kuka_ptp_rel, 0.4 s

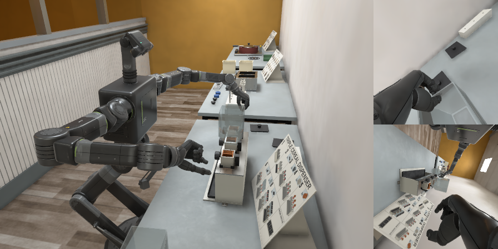R joints 47 98 -43 99 159 -59 -146, 438 -398 342, 82 28 -51, -32 95 1, 29, tips 15 17 124, 15 78 126, 6 44 74, -10 40 65, -22 39 59. L joints 80 77 -88 54 116 -48 -38, 486 656 148, 0 0 -100, -100 6 0, 0, tips 16 -40 124, 24 -51 125, 7 -51 125, -10 -40 63, -21 -39 57. Torso joints 262. Base. Camera 592 -1166 831, -24 88 -40, 97 25 -4

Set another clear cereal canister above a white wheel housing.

R: GRIP(29.0)
L: PTP_REL {A1 2.45, A2 0.70, A3 0.77, A4 1.06, A5 -2.77, A6 -2.45, A7 2.08}
L: SET_middle({middle_x 0.4, middle_y 1.0, middle_z -0.3})
L: SET_ring({ring_x 0.1, ring_y 0.1, ring_z -4.0})
L: SET_little({little_x -0.3, little_y -0.3, little_z -2.1})
